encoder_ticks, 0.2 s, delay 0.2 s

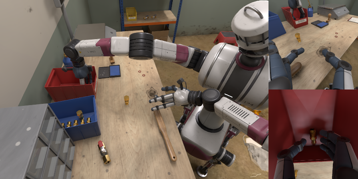R joints 141 17 -66 66 -131 76 -113, 544 -654 950, 0 0 -100, -74 -67 0, 38, tips 0 -29 145, 23 26 147, 0 27 146, -23 26 146. L joints 124 5 80 123 26 29 -14, 380 -266 998, 6 -92 -38, -100 -4 -8, 50, tips 0 34 144, 23 -101 131, 0 -33 147, -23 -101 131. Torso joints 107. Camera 870 -47 1575, -54 -43 -73, -61 79 -1
3649,2236,1292,2797,552,2917,763,38,0,-29,145,23,26,147,0,27,146,-23,26,146,3461,2101,2958,3446,2345,2381,1888,50,0,34,144,23,-101,131,0,-33,147,-23,-101,131,107

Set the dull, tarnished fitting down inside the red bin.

3743,2139,1244,2938,523,2937,720,37,0,-28,145,23,26,147,0,27,147,-23,26,146,3461,2101,2958,3446,2345,2381,1888,50,0,35,144,23,-103,129,0,-34,146,-23,-103,129,107
